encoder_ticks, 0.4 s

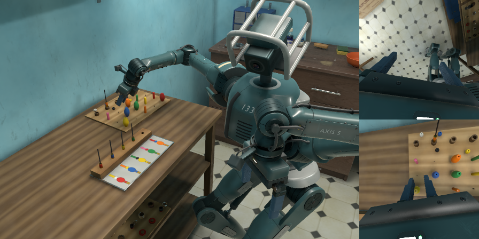R joints 111 83 -105 112 -113 85 70, 453 -478 121, 36 -33 -87, -67 -74 0, 26. L joints 25 126 1 117 133 -98 23, 270 379 281, 0 0 -100, 0 -100 0, 110. Torso joints 244. Base. Camera 611 828 822, -27 -80 -53, -94 33 -2
3315,2992,856,3317,765,3014,2850,26,2329,3486,2060,3382,3562,936,2305,110,244,0,0,2048

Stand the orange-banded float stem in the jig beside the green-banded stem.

3311,2983,795,3110,772,2891,2724,26,2328,3486,2060,3382,3562,936,2305,110,244,0,0,2048
